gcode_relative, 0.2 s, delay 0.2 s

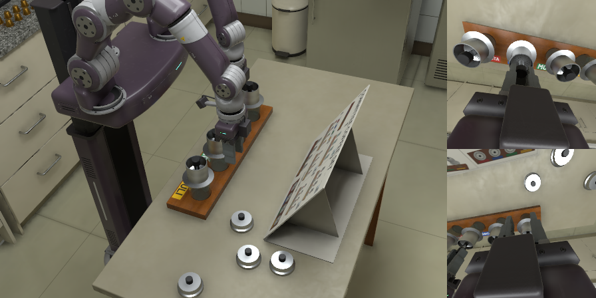R 443 -181 213, 0 0 -100, -1 -100 0, 36. L 334 66 183, -1 0 -100, 0 -100 0, 24. Base. Camera 892 -1071 1137, -35 65 -67, 91 42 -7

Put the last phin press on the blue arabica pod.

T2 G91 G1 X-0.6 Y-0.4 Z-6.4 A0.0 B0.0 C0.0 S11.6
